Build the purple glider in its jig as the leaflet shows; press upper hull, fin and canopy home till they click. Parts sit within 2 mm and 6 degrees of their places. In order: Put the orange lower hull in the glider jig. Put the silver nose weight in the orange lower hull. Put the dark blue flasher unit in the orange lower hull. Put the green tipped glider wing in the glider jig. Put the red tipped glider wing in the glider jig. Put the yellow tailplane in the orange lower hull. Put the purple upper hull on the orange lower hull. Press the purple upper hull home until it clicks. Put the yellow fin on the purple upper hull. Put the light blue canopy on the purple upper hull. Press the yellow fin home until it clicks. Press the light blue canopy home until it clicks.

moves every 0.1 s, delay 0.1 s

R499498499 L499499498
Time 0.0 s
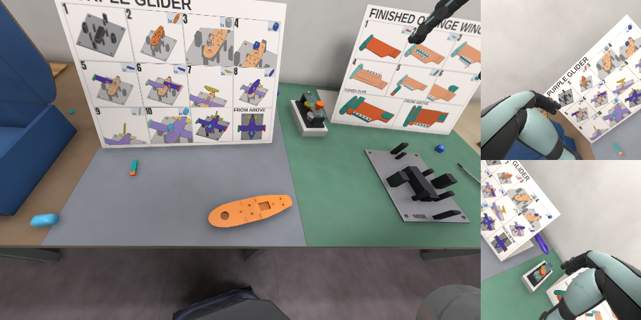C554 R570517313500600500472500596081t513490603i518589604m503590605e626518259 L455503297500600500528500404081t513510603i518411604m503410605e404490237 E483533

R500496498 L500496498
R500490496501500500500e500490497 L500490497501500500500e502490495
R500483496e501480492 L500483495e502480489
R500477495e501472490 L500477494e503474488
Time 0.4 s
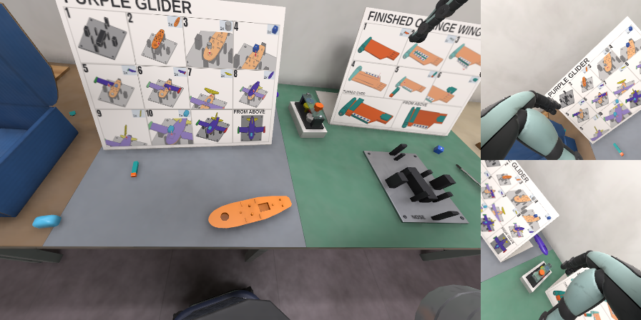C553 R570517314500600501472499596081t513490603i518589604m503590605e626519259 L454503297500600500528500404081t513510603i518411604m503410605e404490236 E483533

R500474495e500472494 L500475495e505474491
R499473498e499473499 L500474498e506474492
R499477500e500475499 L499477500e504476494
R499478500501500500500e501475498 L499478500501500500500e504477494
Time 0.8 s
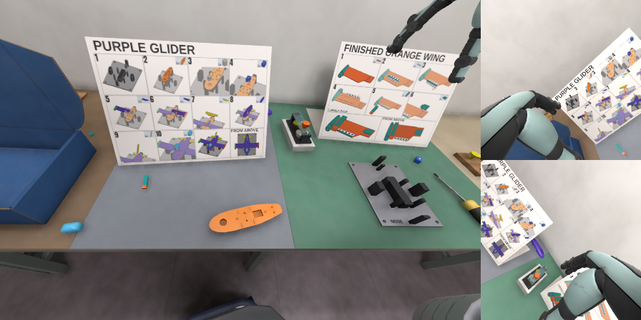C550 R567519321500600501471499596081t513490603i518589604m503590605e624520265 L452505303500600501529501404081t513510603i518411604m503410605e404491238 E483533

R499479499e501476497 L499480499e503478495
R499479498e500476498 L499480498e503478495
R499478499500500500500e500477500 L499479499e504478496
R499478500e499477501 L499479499e504478496
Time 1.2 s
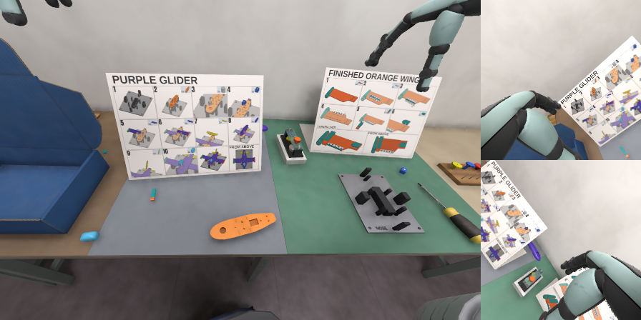C547 R565523328500600501471499596081t513490603i518589604m503590605e622522270 L450509310500600501529501404081t513510603i518411604m503410605e403493241 E483533

R499481500e500478499 L499481500e503479496
R499481499e500479499 L499481500e503479497
R499478499e499478501 L499479499500500500500e504478497
R499477499e499478501 L499478499e504478497
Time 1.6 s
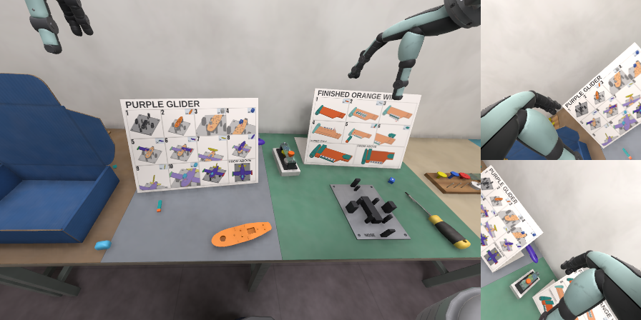C544 R563527335500600501470499595081t513490603i518589604m503590605e621525276 L447512317500600501530501405081t513510603i518411604m503410605e403495245 E483533

R499478499500500500500e498478502 L499478499e504479497
R498480500e498480502 L498480500e504480498
R498481500e498481502 L498482500500500500500e504481498
R499482500e499482502 L499483501e503482499
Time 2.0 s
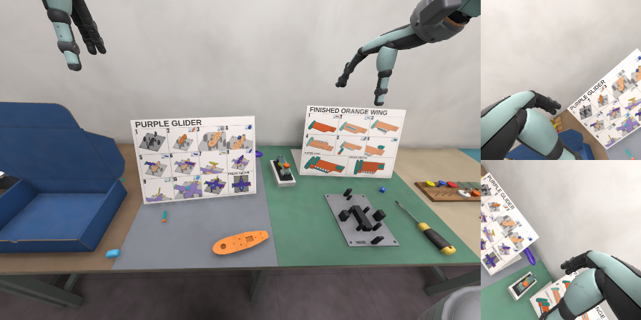C541 R560529341500600501470499595081t513490603i518589604m503590605e618526283 L445515323500600501530501405081t513510603i518411604m503410605e403497249 E483533

R499486500500500500500e500481499 L499486500e502482499
R499492500e500487500 L499492500499500500500e500489500
R499497499500500500500e499496502 Le501497502
L498499500
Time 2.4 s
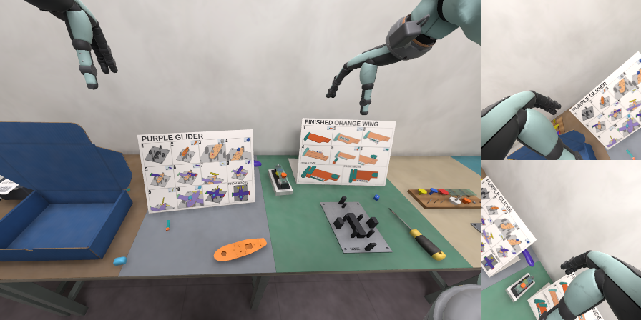C539 R559534346500600500470500595081t513490603i518589604m503590605e617528286 L444519328500600500530500405081t513510603i518411604m503410605e403498252 E483533

hold
hold
L500497497
E499504
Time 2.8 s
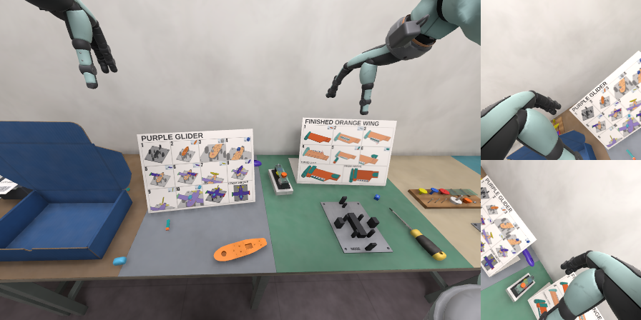C539 R559533346500600500470500595081t513490603i518589604m503590605e617527286 L444519328500600499530500405081t513510603i518411604m503410605e403498252 E483533

E496520
E492541
E490553
E492544
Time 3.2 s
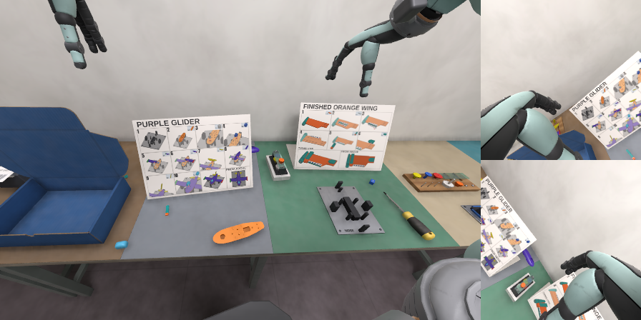C545 R556531348500600500468500595081t513490603i518589604m503590605e616525289 L442517328500600500532500405081t513510603i518411604m503410605e402496251 E482539

hold
hold
hold
hold
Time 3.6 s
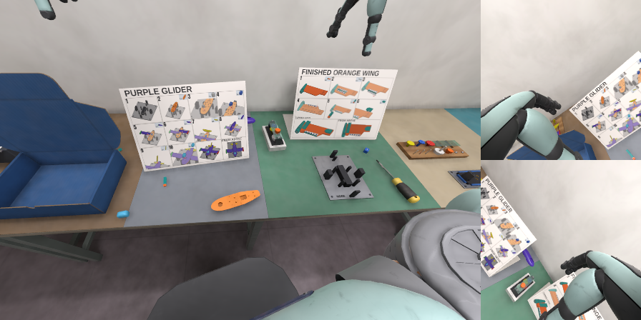C552 R554529351500600500466500594081t513490603i518589604m503590605e615523293 L439515328500600500534500406081t513510603i518411604m503410605e402494250 E481546

hold
R499498499
Rt500501500i500499500m500499500
R491501495t500506501i500494501m500493500
R480505491t500511501i500488501m500488500
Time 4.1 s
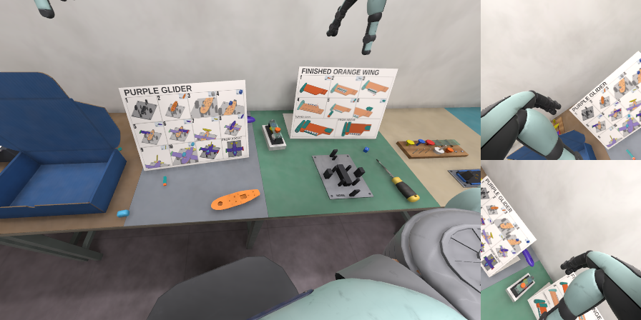C552 R553529351500600500466500594081t513490603i518588605m503589605e614523293 L439515328500600500534500406081t513510603i518411604m503410605e402494250 E481546

R468510488t500508501i500493501m500489500
R458515485t500506500i500495500m500495500
R456520483t500502500i500499500
R459525482t500514501i500491501m500496500
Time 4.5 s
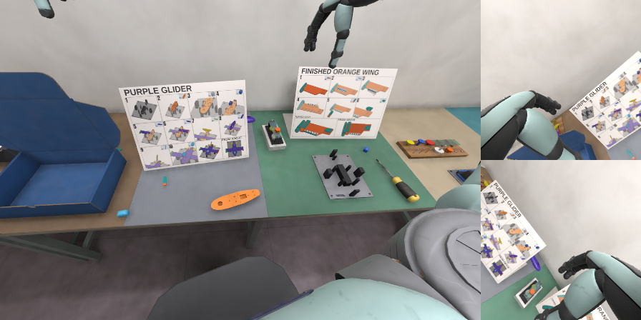C552 R538535346500600500466500594066t513500605i518579606m503578605e610524300 L439515328500600500534500406081t513510603i518411604m503410605e402494250 E481546

R466532482t500502500i500498500m500498500
R473538482t500511500i500494500m500496500
R478542483t500495499i500503499m500501500
R481545484m500501500
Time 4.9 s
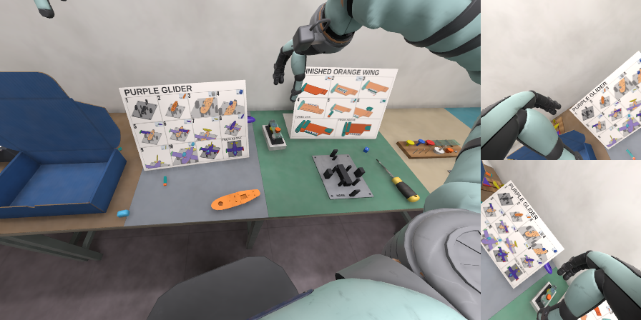C552 R525551338500600501466499594054t513508605i518573606m503575605e605527307 L439515328500600500534500406081t513510603i518411604m503410605e402494250 E481546

R482546484
R483546484500500500500
R483545485
R482545485
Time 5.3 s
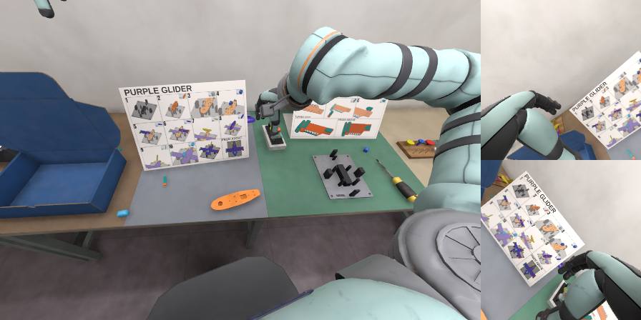C552 R517572332500600501466499594062t513502604i518577605m503577605e600534313 L439515328500600500534500406081t513510603i518411604m503410605e402494250 E481546

R482545484
R483545484e479537516
R483545484501499500500
R483546484
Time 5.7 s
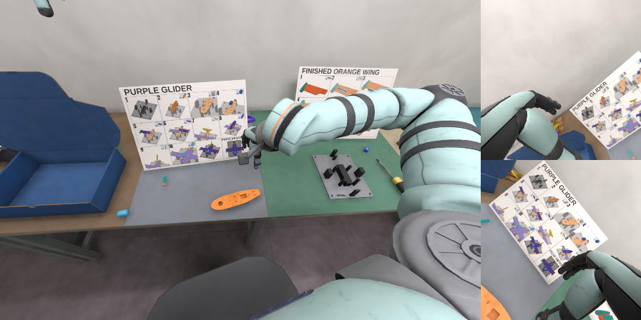C552 R509593325500600501466499594062t513502604i518577605m503577605e591547321 L439514328500600500534500406081t513510603i518411604m503410605e402493250 E481546

R483546484
R483546484 L500499498
R483544485
R484542485
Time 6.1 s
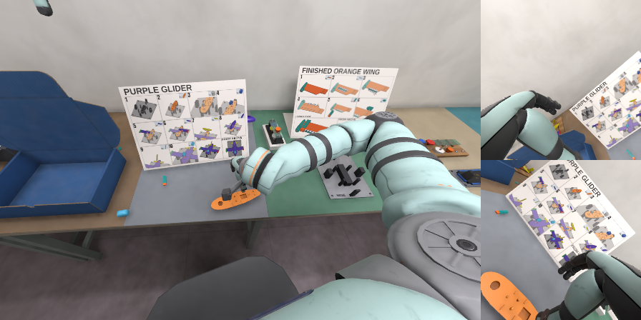C552 R502614319500600501466499594062t513502604i518577605m503577605e581565323 L440514327500600500534500406081t513510603i518411604m503410605e402493250 E481546

R488536488
R493526493
R497515496
R499505497
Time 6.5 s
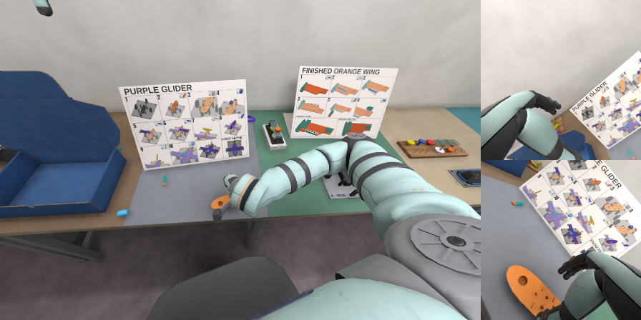C552 R497628315500600501466499594062t513502604i518577605m503577605e574579321 L440514327500600500534500406081t513510603i518411604m503410605e402493250 E481546

hold
hold
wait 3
R501496499
hold
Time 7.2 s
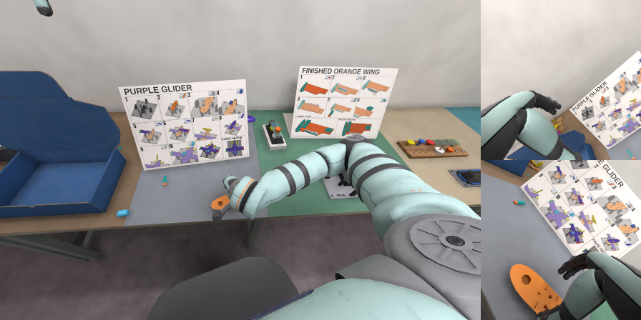C552 R497629314500600501466499594062t513502604i518577605m503577605e574580320 L440514327500600500534500406081t513510603i518411604m503410605e402493250 E481546

hold
R500507500
R499515501
R499517501
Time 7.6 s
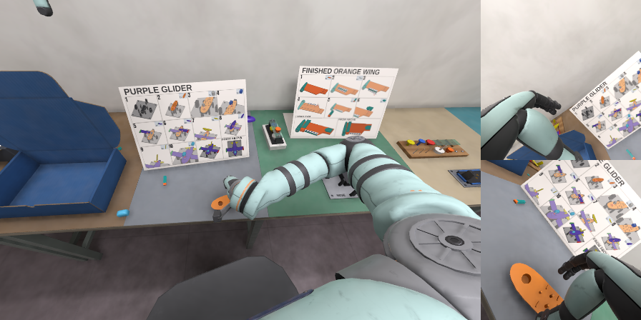C552 R497631315500600501466499594062t513502604i518577605m503577605e575581320 L440514327500600500534500406081t513510603i518411604m503410605e402493250 E481546

R500516500501501500500
R501515499e499504497
R501512499500500500500e499501498
R500506499
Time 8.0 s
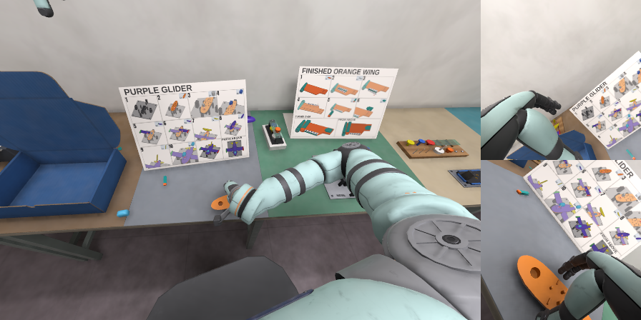C552 R497639315500600502466498594062t513502604i518577605m503577605e574584318 L439515328500600500534500406081t513510603i518411604m503410605e402494250 E481546

hold
hold
hold
Rt500506500i500494500m500495500
hold
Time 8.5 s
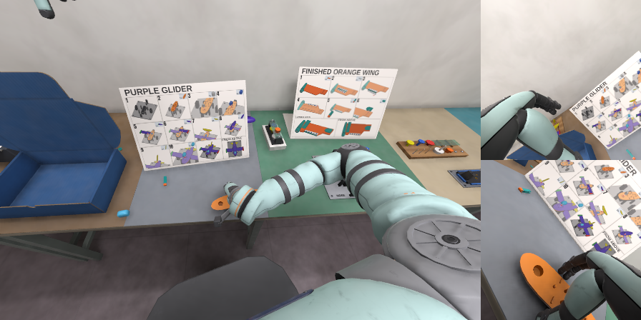C552 R497640315500600502466499594062t513502604i518577605m503577605e574585318 L439515328500600500534500406081t513510603i518411604m503410605e402494250 E481546

Rt500506500m500495500
Rt500505500i500495500m500495500
Rt500505500i500495500m500495500
Rt500505500i500495500m500495500
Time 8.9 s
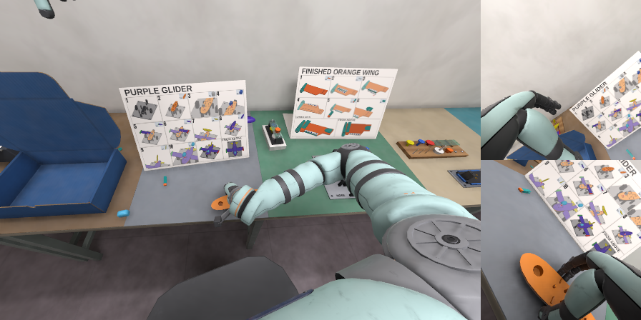C552 R497640315500600502466499594049t513509604i518570605m504570605e574585318 L439515328500600500534500406081t513510603i518411604m503410605e402494250 E481546

Rt500504500i500495500m500495500
Rt500499500i500499500m500499500
Rt501512499i500493499m500497499
Rt502525495i500486497m500493498
Rt503534490i499480495m500490497
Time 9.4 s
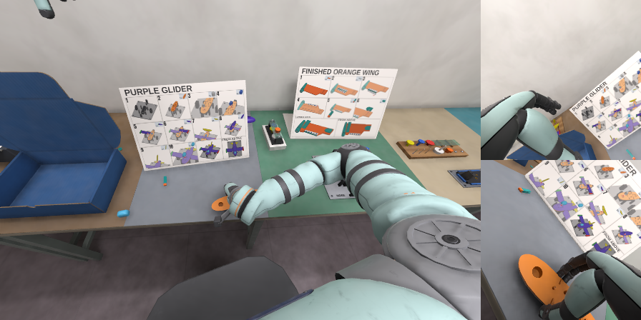C552 R497640315500600502466499594043t513511604i518566605m504567605e574585318 L439515328500600500534500406081t513510603i518411604m503410605e402494250 E481546

Rt502532491
R500493499t502533490i499478495m500487497
R500484499
R500477499
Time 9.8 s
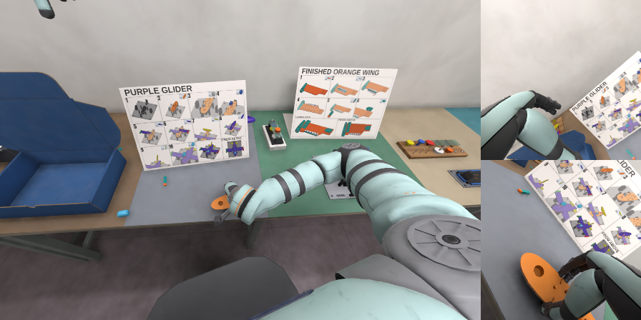C552 R497638315500600502466499594040t513513604i517566605m503566605e574584318 L439515328500600500534500406081t513510603i518411604m503410605e402494250 E481546

R500475499
R501474500500499500500
R502472501500498500500
R503476503500494499500
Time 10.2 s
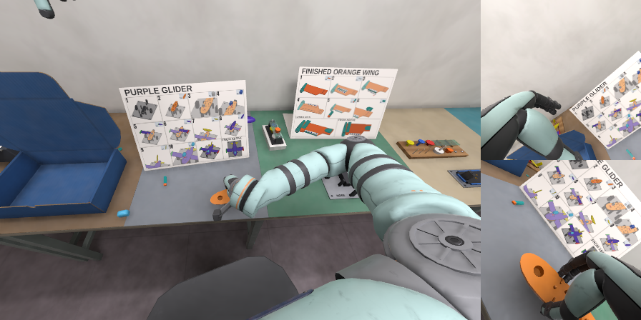C552 R497628316500600502465499594040t513513604i517565605m503566605e575580320 L439515328500600500534500406081t513510603i518411604m503410605e402494250 E481546

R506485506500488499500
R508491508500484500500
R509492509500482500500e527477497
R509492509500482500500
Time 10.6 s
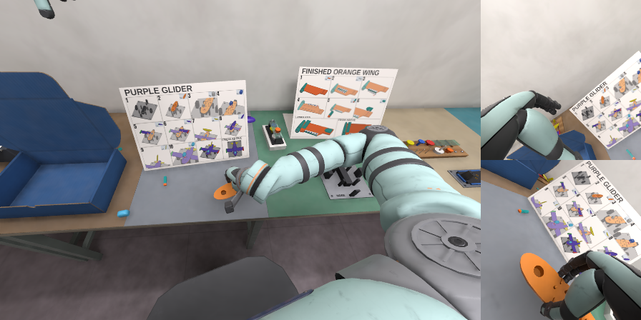C552 R500622319501600502448499585040t513513604i517565605m503566605e582572321 L439515328500600500534500406081t513510603i518411604m503410605e402494250 E481546

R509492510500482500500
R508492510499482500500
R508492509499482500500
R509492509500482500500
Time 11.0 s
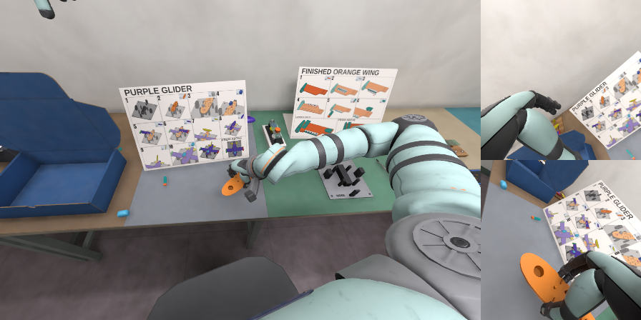C552 R503619323501600501426500568040t513513604i517565605m503566605e592563319 L439515328500600500534500406081t513510603i518411604m503410605e402494250 E481546

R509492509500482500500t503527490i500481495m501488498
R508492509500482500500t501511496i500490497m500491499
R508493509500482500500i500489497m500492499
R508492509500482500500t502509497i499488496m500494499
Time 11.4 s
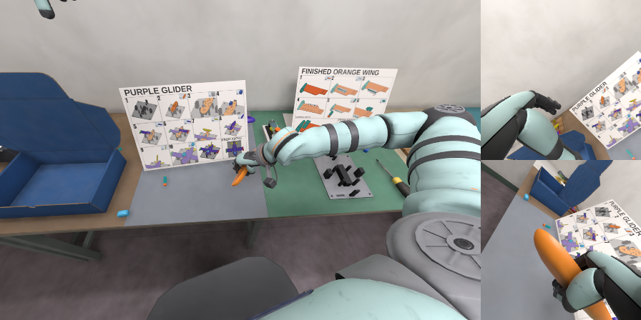C552 R507616328500600501411500545000t514542597i517547602m504550602e599554316 L439515328500600500534500406081t513510603i518411604m503410605e402494250 E481546

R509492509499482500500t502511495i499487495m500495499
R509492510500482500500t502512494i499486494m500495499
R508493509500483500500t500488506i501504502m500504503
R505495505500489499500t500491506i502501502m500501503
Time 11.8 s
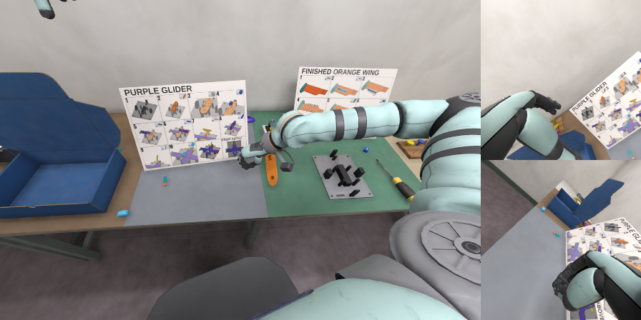C552 R511613333500600501402500520000t513542598i515547603m503545602e602547314 L439515328500600500534500406081t513510603i518411604m503410605e402494250 E481546

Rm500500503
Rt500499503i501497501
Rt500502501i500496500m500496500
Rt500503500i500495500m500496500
